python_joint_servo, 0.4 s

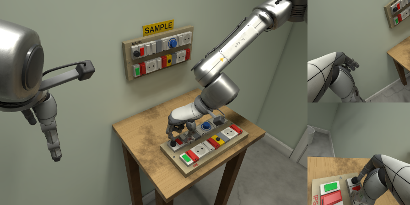R joints 109 43 -109 115 -121 33 -109, 513 11 68, 0 0 -100, 71 71 0, 16, tips 15 28 134, 16 74 135, 7 47 80, -11 43 71. L joints 46 90 -9 114 -94 90 -143, 501 365 315, 0 0 -100, -100 0 0, 104, tips 9 10 133, 25 -112 135, 6 -113 135, -11 -113 131. Torso joints 631. Base. Camera 140 355 605, 67 -43 -60, -56 -83 -2
right.servo_j([1.897, 0.749, -1.908, 2.003, -2.105, 0.583, -1.900])
right.gripper.move(0.016)
right.move_thumb(0.015, 0.028, 0.134)
right.move_index(0.016, 0.074, 0.135)
right.move_middle(0.007, 0.047, 0.080)
right.move_ring(-0.011, 0.043, 0.071)
left.servo_j([0.798, 1.568, -0.155, 1.985, -1.640, 1.569, -2.502])
left.gripper.move(0.104)
left.move_thumb(0.009, 0.010, 0.133)
left.move_index(0.025, -0.112, 0.135)
left.move_middle(0.006, -0.113, 0.135)
left.move_ring(-0.011, -0.113, 0.131)
torso.move(0.631)
base.move(0.000, 0.000, 0.000)

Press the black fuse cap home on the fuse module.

right.servo_j([1.879, 0.737, -1.909, 1.994, -2.119, 0.587, -1.894])
right.gripper.move(0.015)
right.move_index(0.016, 0.072, 0.136)
left.servo_j([0.804, 1.563, -0.160, 1.981, -1.643, 1.572, -2.505])
